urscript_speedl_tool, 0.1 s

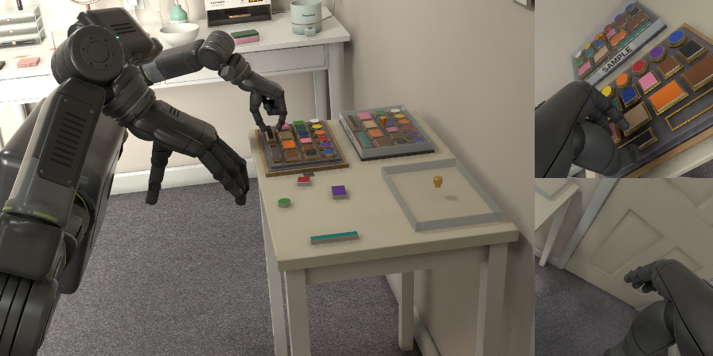R -130 421 837, 0 100 0, 100 0 2, 96, tips 15 -12 123, 21 106 124, 4 106 125, -13 107 122, -28 104 102. L -43 631 1582, 2 100 0, -100 2 -9, 10, tips 15 -30 124, 15 -66 125, 6 -44 71, -10 -40 63, -22 -39 57. Base. Camera 684, -4 44 90, 100 8 0

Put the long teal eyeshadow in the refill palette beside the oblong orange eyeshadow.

speedl(in_tool([0.000, 0.000, 0.000, 0.00, 0.00, 0.00]), a=5) # right
rq_move(0) # right
set_thumb([0.000, 0.000, 0.000]) # right
set_index([0.000, 0.000, 0.000]) # right
set_middle([0.000, 0.000, 0.000]) # right
set_ring([0.000, 0.000, 0.000]) # right
set_little([0.000, 0.000, 0.000]) # right
speedl(in_tool([0.200, -0.044, -0.008, 0.01, 0.02, 0.72]), a=5) # left
rq_move(232) # left
set_thumb([0.000, 0.000, 0.000]) # left
set_index([0.000, 0.000, 0.000]) # left
set_middle([0.000, 0.000, 0.000]) # left
set_ring([0.000, 0.000, 0.000]) # left
set_little([0.000, 0.000, 0.000]) # left
set_base([0.000, 0.000, 0.00])
